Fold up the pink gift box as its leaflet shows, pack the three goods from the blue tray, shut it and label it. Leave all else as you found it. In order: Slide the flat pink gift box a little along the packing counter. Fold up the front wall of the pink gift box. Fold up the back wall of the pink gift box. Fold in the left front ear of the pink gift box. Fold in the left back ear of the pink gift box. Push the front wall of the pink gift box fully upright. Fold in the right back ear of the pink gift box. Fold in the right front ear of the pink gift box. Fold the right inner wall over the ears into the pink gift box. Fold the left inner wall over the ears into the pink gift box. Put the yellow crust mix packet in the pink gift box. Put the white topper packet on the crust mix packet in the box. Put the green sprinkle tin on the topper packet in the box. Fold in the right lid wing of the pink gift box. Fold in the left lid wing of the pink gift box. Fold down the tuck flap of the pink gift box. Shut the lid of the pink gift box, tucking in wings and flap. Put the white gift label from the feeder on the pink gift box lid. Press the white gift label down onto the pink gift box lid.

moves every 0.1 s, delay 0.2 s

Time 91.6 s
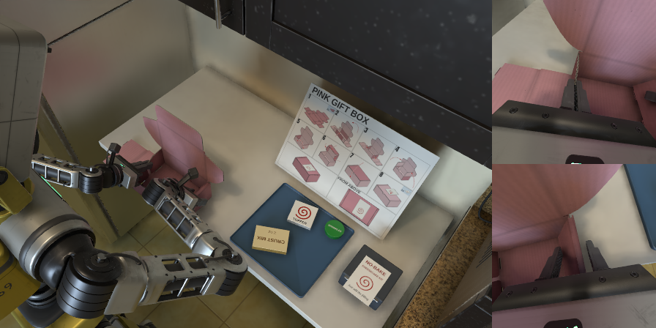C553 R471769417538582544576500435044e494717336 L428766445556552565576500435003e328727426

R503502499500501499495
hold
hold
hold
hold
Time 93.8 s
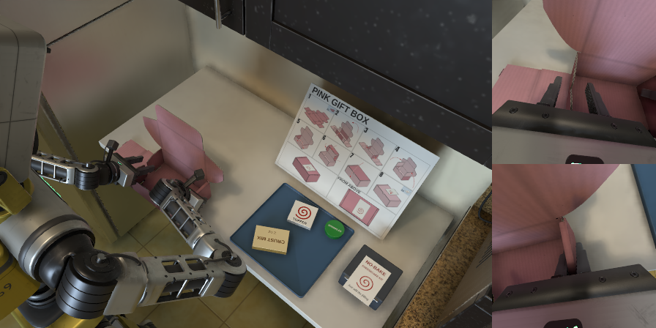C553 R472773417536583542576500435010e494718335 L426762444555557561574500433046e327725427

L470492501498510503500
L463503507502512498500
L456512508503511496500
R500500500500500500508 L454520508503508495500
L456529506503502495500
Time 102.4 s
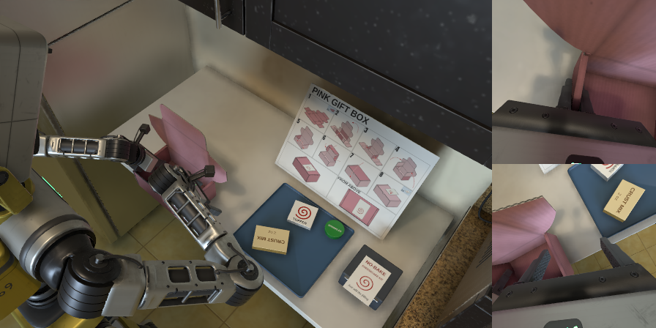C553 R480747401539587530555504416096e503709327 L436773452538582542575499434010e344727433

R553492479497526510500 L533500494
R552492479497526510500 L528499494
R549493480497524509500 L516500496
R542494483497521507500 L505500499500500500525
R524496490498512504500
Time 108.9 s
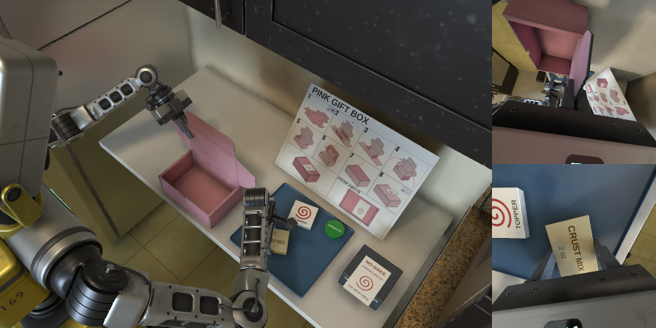C553 R524777383520598496481500402069e505721314 L466737450555571456564497576003e374724445

R501484500500489500500
R500468500500477500500 L500500500500500500508
R500458500500471500500e511478488
R498457501500468500500e510478489
R491462503500467500500e508481492
R484471506500468500500
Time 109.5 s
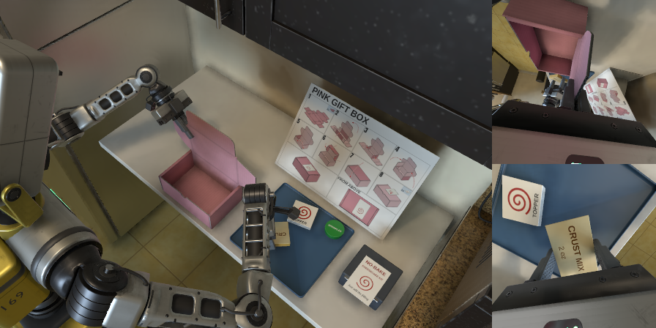C553 R524765383521598502510500400069e508715310 L466737450555571456565497576003e374724445

R476483509500468500500
R468492514500469500500
R461497521499476500500
R457499528499484500500
R455500536
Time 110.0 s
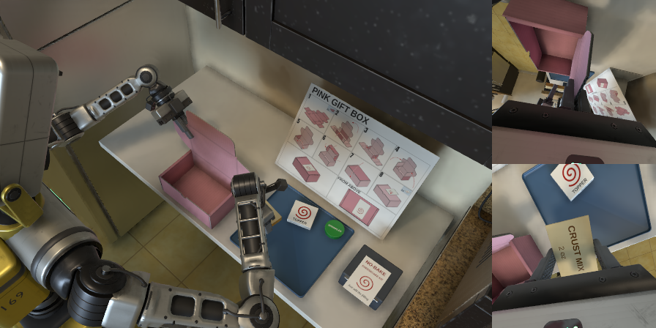C553 R514752387516598514566500425069e510709309 L466737450555571456565497576003e374724445

R455500540500498501500
R456500542
R456501541e483504550
R460503538e481502545
R465507533e479503538
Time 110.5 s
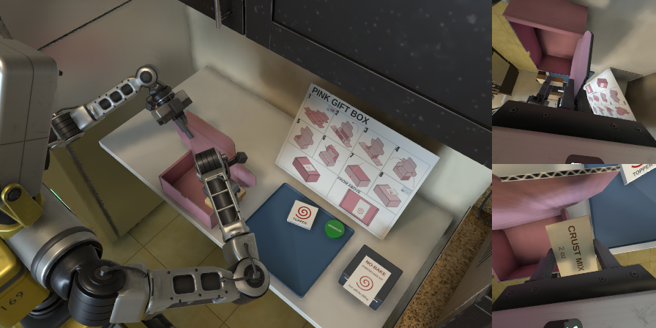C553 R489752407513598515577500436069e505715332 L466737450555571456564497576003e374724445

R474517525
R484527518
R492539511501500500500 L500500500
R496546506
R499540503
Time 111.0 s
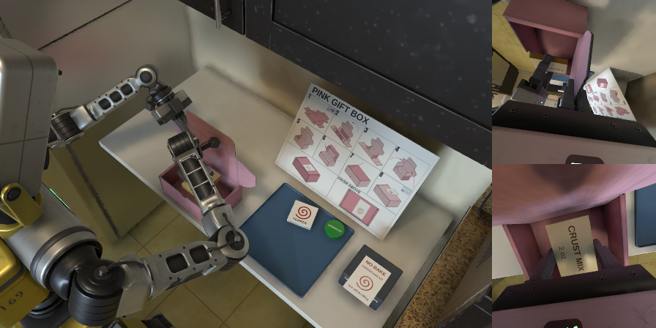C553 R472757422513598515576500435069e494718350 L466737450555571456564497576003e374724445

R500529502500500500514
R500515501
R500504500
R500500500
hold
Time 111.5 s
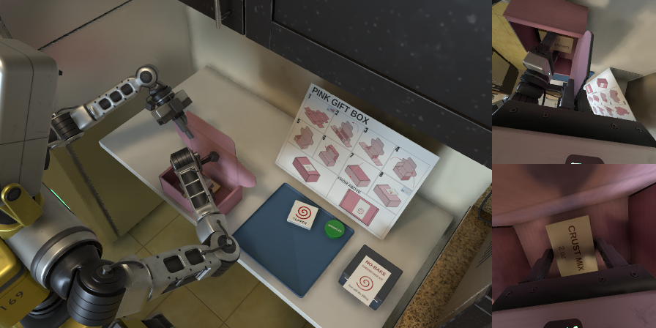C553 R471777425513598515576499435083e490724349 L466737450555571456564497576003e374724445

hold
R500482500
R499464499e509485504
R501454497
R504454495
R510464490
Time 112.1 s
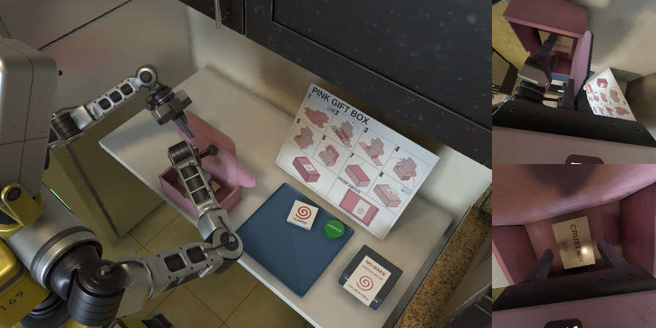C553 R471767425513598516576500435083e492721350 L466737450555571456564497576003e374724445

R517477482
R528489472
R537496464500500500518
R543499459
R544500458e520491448
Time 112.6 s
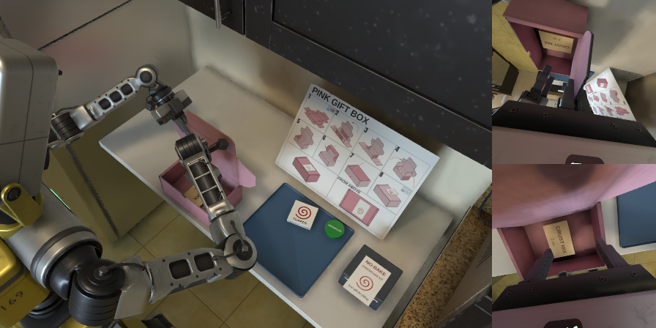C553 R481753414513598516576500435083e500715344 L466737450555571456564497576003e374724445

R544500459
R543500463
R543500474500498500500
R544499488500495500500
R548499503499492500500
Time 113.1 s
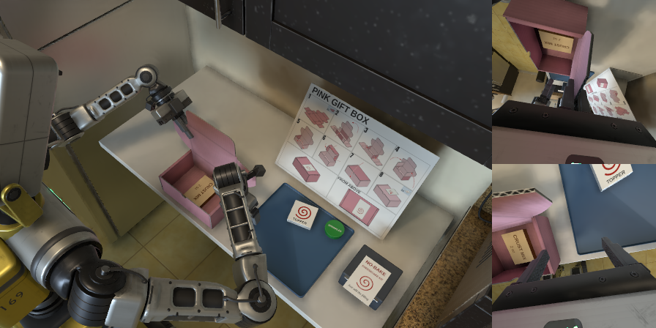C553 R503752395513598516576500435101e509711316 L466737450555571456564497576003e374724445

R553499515500490500500
R556500520500489499500
R557500521500489499500
R552499520500489499500
R544499517500491499500
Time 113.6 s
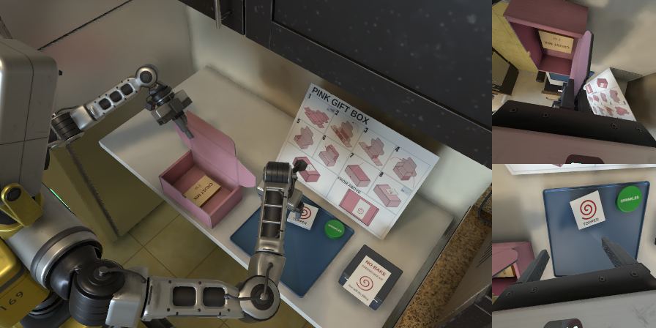C553 R534752398510598518587500450101e511707317 L466737450555571456564497576003e374724445

R526500510500495499500
R508500504
hold
hold
R500520501500500500497
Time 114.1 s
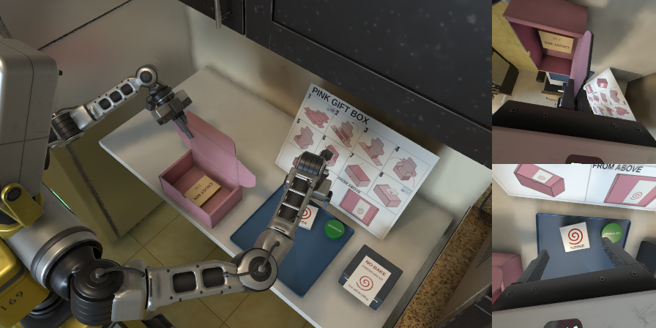C553 R549752404508598519591500460101e510703331 L466737450555571456564497576003e374724445

R501539501
R501546501500501500500
R500543501
R500536501
R500526501500500500497
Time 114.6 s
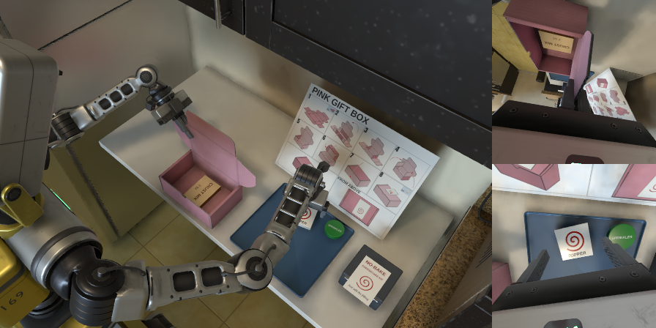C553 R550768404508598519591500459100e508708332 L466737450555571456564497576003e374724445

R500514500
R500504500500500500497
hold
R500500500500500500497
hold
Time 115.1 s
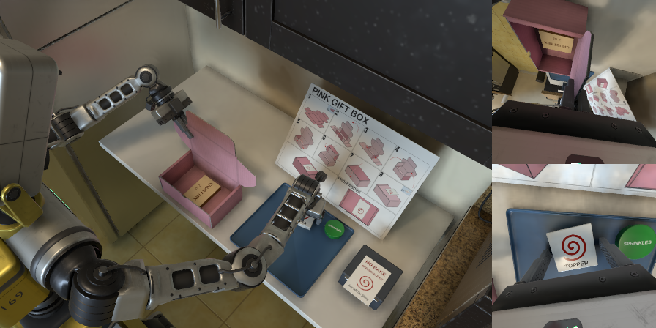C553 R550777404508598519591500459092e505713335 L466737450555571456564497576003e374724445

R500500500500500500497
hold
R500500500500500500497
hold
R500500500500500500497
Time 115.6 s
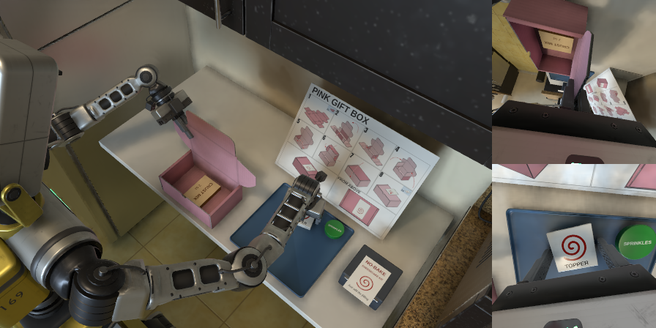C553 R550777405508598519591500459083e505713335 L466737450555571456564497576003e374724445

hold
R500500500500500500497
hold
R500500500500500500497
hold
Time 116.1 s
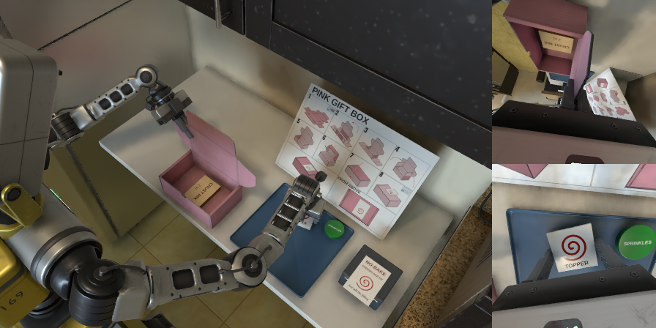C553 R550777405508598519591500459077e505713335 L466737450555571456564497576003e374724445

R500500500500500500497
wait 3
R500484500500502500500e506491494
R500466500500504500500
R498455499500506500500
R494453498500506500500
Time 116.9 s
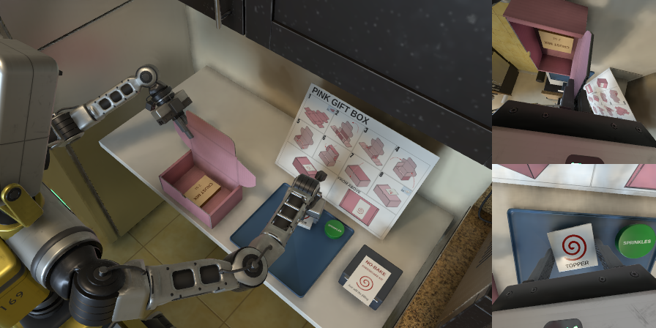C553 R549774405509598519591500458074e506711334 L466737450555571456564497576003e374724445

R487461495500506500500
R477474491500506500500
R463487486500506500500
R451495482500506501500
R444499480500507501500
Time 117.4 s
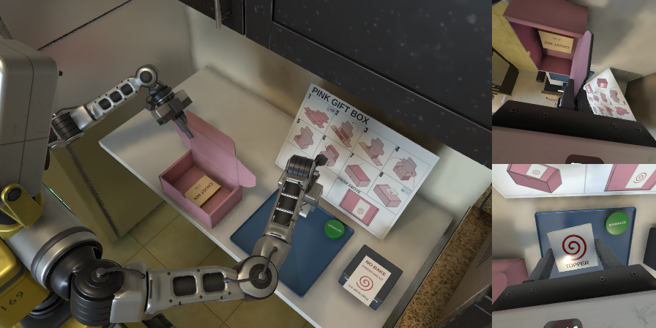C553 R543753402511598518585500448074e510705326 L466737450555571456564497576003e374724446

R442500480500507501500e499504476
R444501487500506501500
R448501498499505501500
R452501513499503501500
R454501527
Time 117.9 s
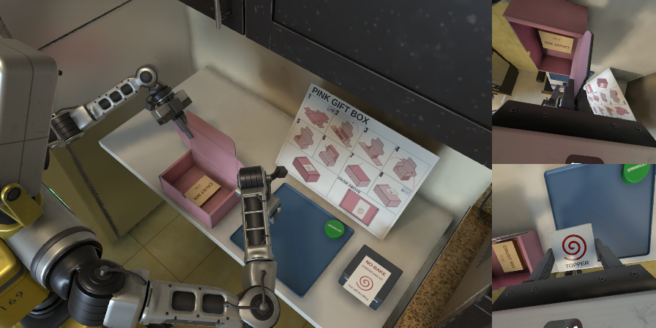C553 R517751393513598517579500438074e511708312 L466737450555571456564497576003e374724445

R455501537
R455500542
R455501542
R457503540e480502548
R466510533
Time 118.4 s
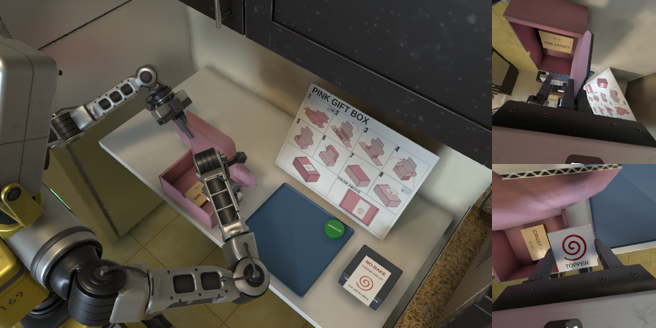C553 R489752407513598515576500435074e505714332 L466737450555571456564497576003e374724445

R476518525
R486531516
R492540510
R497537506
R499529504501500500514
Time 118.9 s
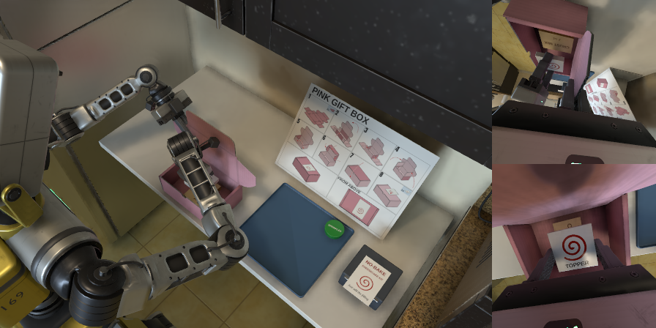C553 R472760423513598515576499435074e494718350 L466737450555571456564497576003e374724446

R500516501
hold
hold
hold
hold
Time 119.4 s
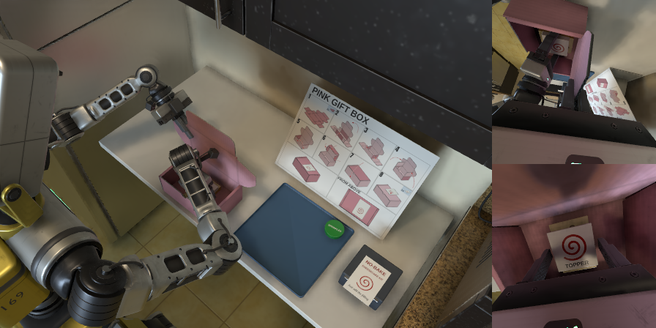C553 R471773425513598516576500435088e491723350 L466737450555571456564497576003e374724446

R500482500
R500465499
R502460496e510482503
R506463492
R514473485
R523485477
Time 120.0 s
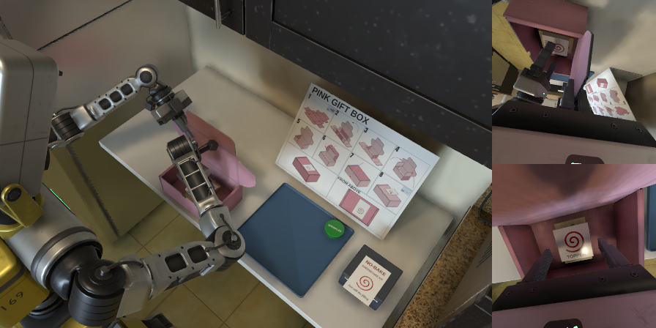C553 R471761424513598516576500435088e494718350 L466737450555571456564497576003e374724445

R533493468
R540498461
R543500458
R544500458499500500497
R544499461
